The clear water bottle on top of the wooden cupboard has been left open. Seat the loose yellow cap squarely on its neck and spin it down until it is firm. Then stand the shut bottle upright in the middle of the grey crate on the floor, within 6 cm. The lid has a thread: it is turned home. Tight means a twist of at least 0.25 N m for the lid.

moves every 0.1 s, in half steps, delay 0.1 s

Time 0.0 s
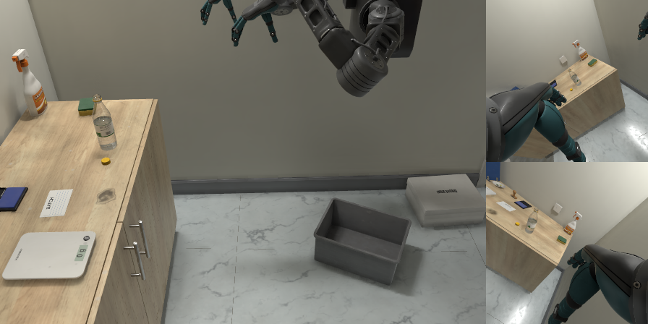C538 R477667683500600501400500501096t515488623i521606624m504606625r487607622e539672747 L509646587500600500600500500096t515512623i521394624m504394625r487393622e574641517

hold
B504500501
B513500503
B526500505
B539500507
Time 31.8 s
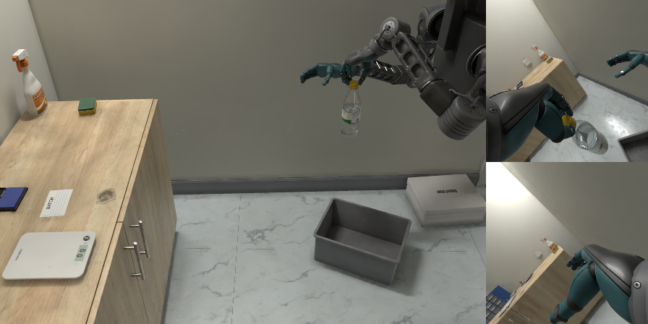C538 R569734682438517424423500563090t515494624i521599626m504599626r487599622e693761741 L594701613500600500596500472020t515470624i523438625m506431625r490457556e652687528

R498546499e500544500 L498544499e500544500
R498542499e497544501 L498540499e499542502
R498542499e500544500 L498542499e500544500
R500542500e500544500 L500542500e500544500
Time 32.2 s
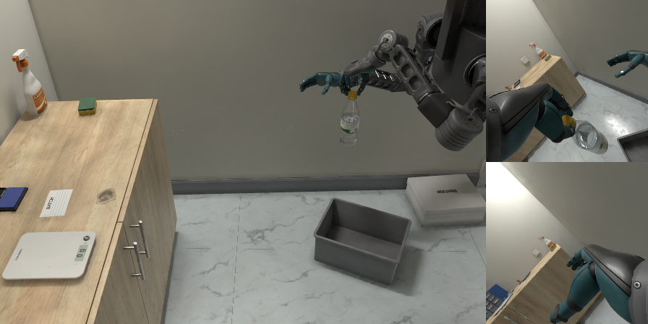C538 R569743682437517424423500563090t515494624i521599626m504599626r487599622e693770741 L594710613500600500596500472020t515470624i523438625m506431625r490457556e652696528

R500544500e500544500 L500540500t503471488i499506498m499522489e499542502
R500538500e497544501 L500534500e497540501
R500526500e494538503 L500524500e496532502
hold
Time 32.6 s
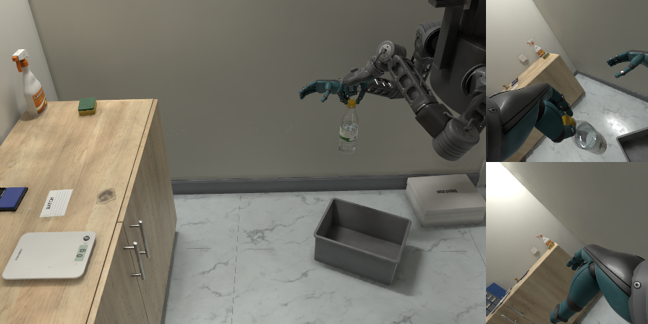C538 R569751682437517424423500563090t515494624i521599626m504599626r487599622e693779741 L594718613500600500596500472020t517470624i523438625m505432625r490457556e652704528

hold
hold
hold
Lt499471488
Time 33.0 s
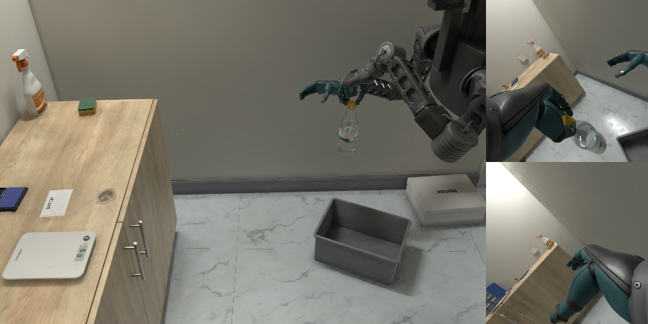C538 R569751682437517424423500563090t515494624i521599626m504599626r487599622e692780741 L594718613500600500596500472020t517470624i523438625m504432625r490457556e651705529

L502504504
L514518512
L528536523
L546558533
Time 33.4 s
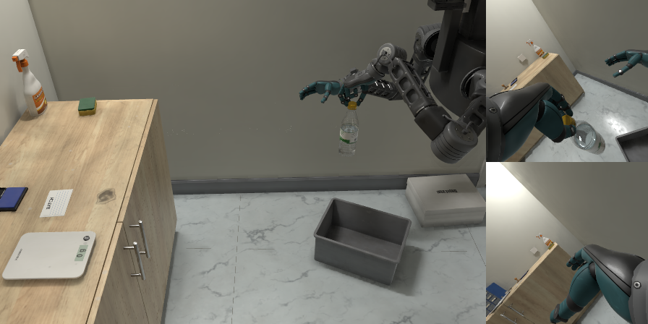C538 R569751682437517424423500563090t515494624i521599626m504599626r487599622e692780741 L596720614500600500596500472020t517470624i523438625m504432625r490457556e651705529

L555574540
L559582545
L558584547
L556584543t498471488
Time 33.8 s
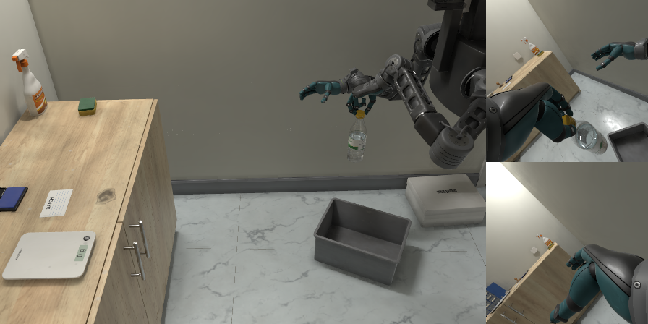C538 R569751682438517424423500563090t515494624i521599626m504599626r487599622e692780741 L609738624500600500596500472020t517470624i523438625m504432625r490457556e650713530

L552586541
L552590539e489542519
L550592538
L545594535
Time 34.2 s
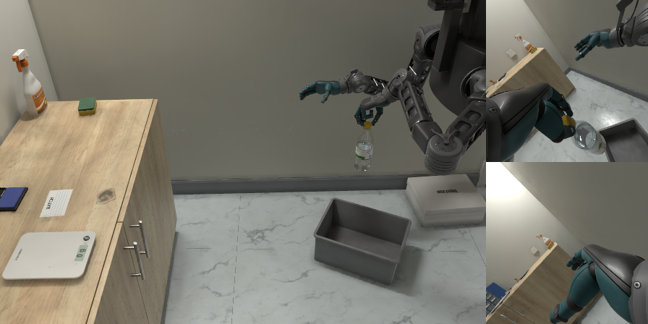C538 R569751682437517424423500563090t515494624i521599626m504599626r487599622e692780741 L618754631500600500596500472020t515469624i523438625m504432625r490457556e648720534

L540596532
L536598530503500499500
L534600526e510552519
L529604521e512550519
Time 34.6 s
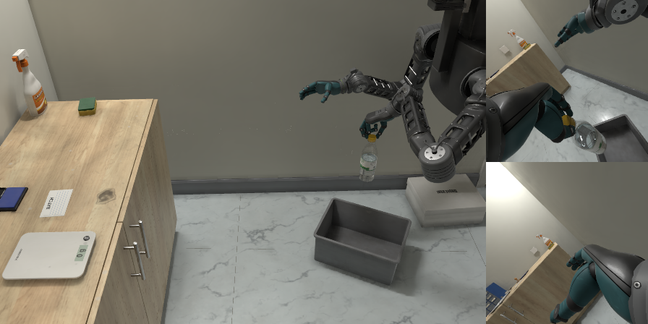C538 R569751682437517424423500563090t515494624i521599626m504599626r487599622e692780741 L627777638500600500596500472020t515469624i523438625m504432625r490457556e649734539

L524604518e515548518
L519606515e521550516
L515606513e521546516
L515608511e521544516
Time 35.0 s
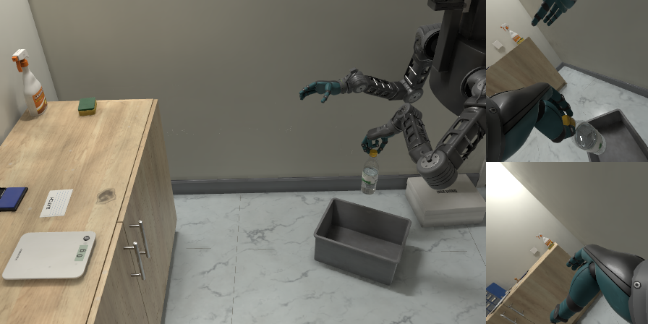C538 R569751682437517424423500563090t515494624i521599626m504599626r487599622e692780741 L631799641500600500596500472020t515469624i523438625m504432625r490457556e652744543

L513608510e520540518
L509608508e520538518
L508608507e518538522
L504610505e519538523
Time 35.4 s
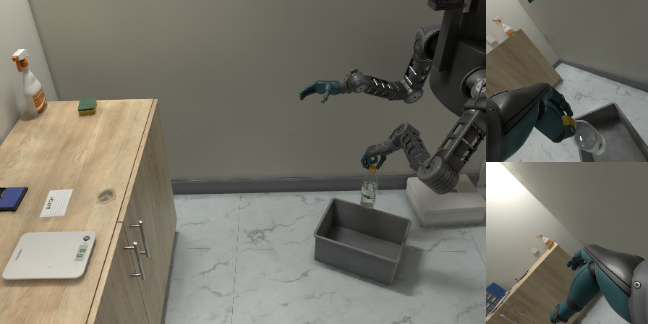C538 R569751682437517424423500563090t515494624i521599626m504599626r487599622e692780741 L633819643500600500596500472020t515469624i523438625m504432625r490457556e655750546

L504608505e517538526
L503608502e518536529
L502608504t498472488i499505499e518536533
L503610502e519536536
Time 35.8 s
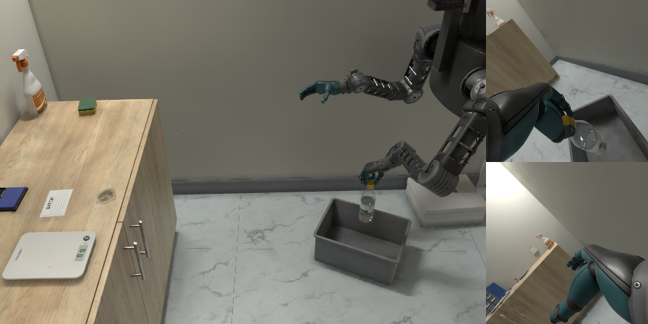C538 R569751682437517424423500563090t515494624i521599626m504599626r487599622e692780741 L634845644500600500596500472020t515469624i523438625m504431625r490457556e660760553

L502610501e519538540
L502608501e519538543
L501608503e522538551
L501608503e523538557
